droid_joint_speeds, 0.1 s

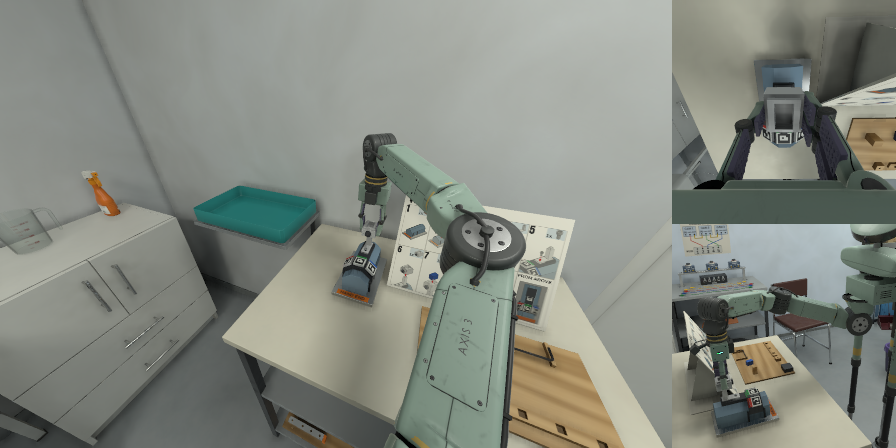R joints 17 109 -89 59 -74 100 45, 843 151 973, 1 1 -100, -4 -100 -1, 43. Torso joints 609. Base. Camera 239 33 1360, 79 31 -53, 37 -93 0

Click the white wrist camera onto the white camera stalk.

[0.01, -0.04, -0.02, 0.04, -0.02, -0.05, 0.02, 0.72, -0.001, 0.000, 0.000, 0.00]
